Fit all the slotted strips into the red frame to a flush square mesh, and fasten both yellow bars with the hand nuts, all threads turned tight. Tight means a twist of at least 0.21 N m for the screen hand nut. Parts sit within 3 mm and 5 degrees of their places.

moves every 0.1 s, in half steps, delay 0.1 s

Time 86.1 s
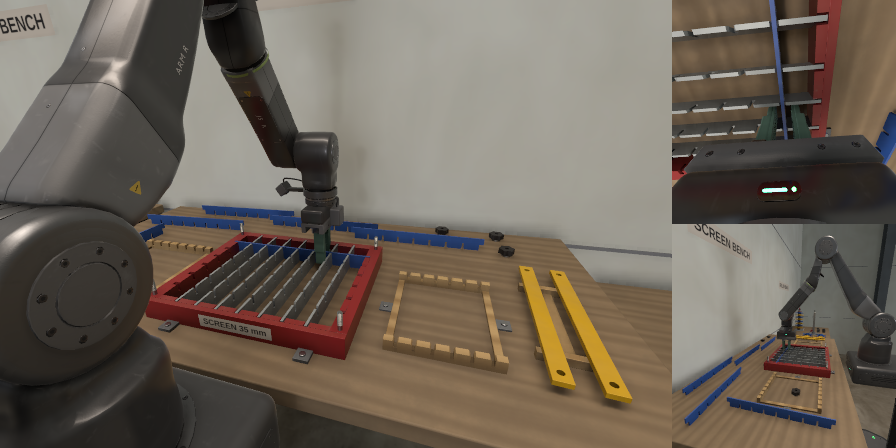C521 R489583406500600500530500595020e459447365

R499486498
R498470499
R501448504
R502434513
R506436535
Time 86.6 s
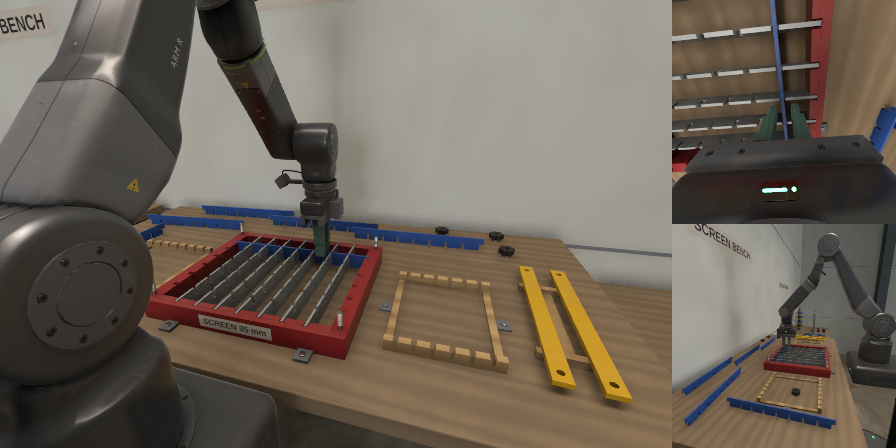C521 R489575407500600500530500595020e457442359

R513448562
R518470593
R523488613
R526498624
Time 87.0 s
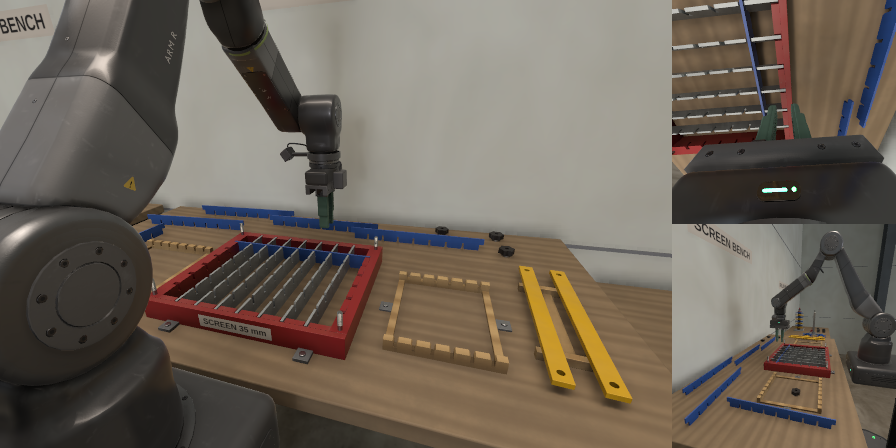C521 R492566423500600500530500595020e458447365

R526500624
R522506615
R520516602
R515530575502500501500
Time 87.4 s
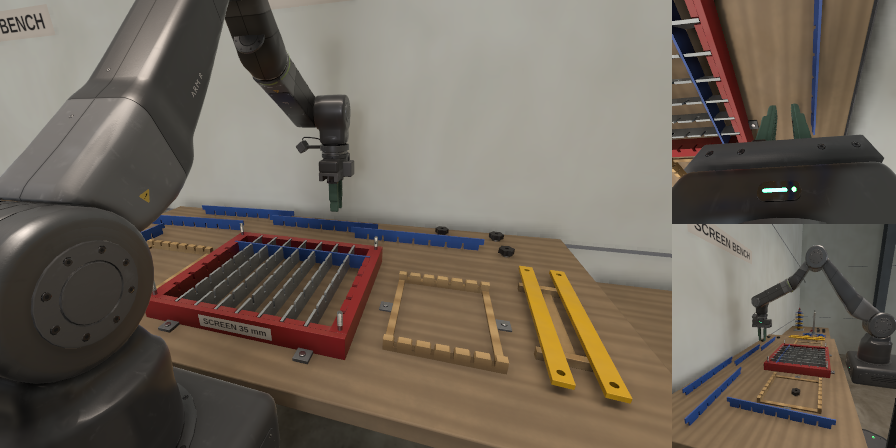C521 R497567449500600499530501595020e461462380

R509540547
R504536520
R501528504
hold
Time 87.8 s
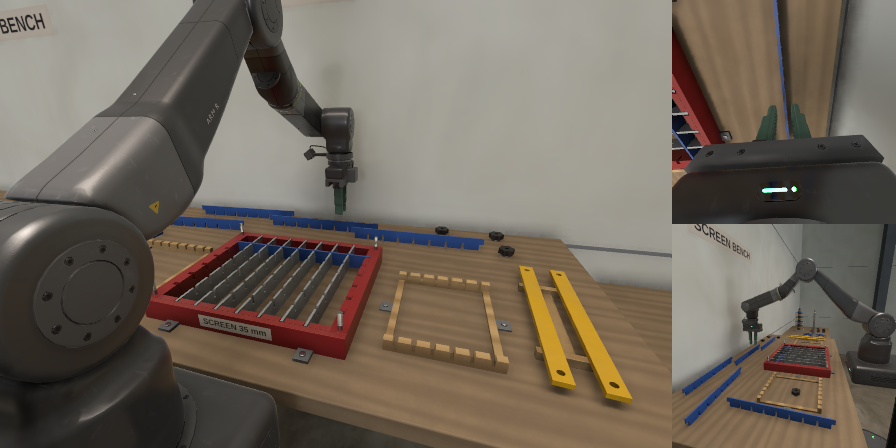C521 R499575458500600500530500595020e463471386

R499504498
hold
hold
R501508498
R501520498
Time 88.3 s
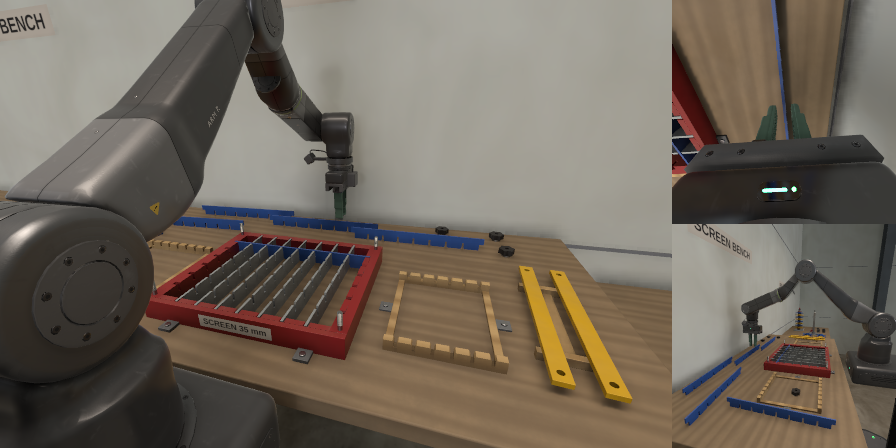C521 R499576458500600500530500595020e463471386

R501528498
R499530498
R499526498
R499520498
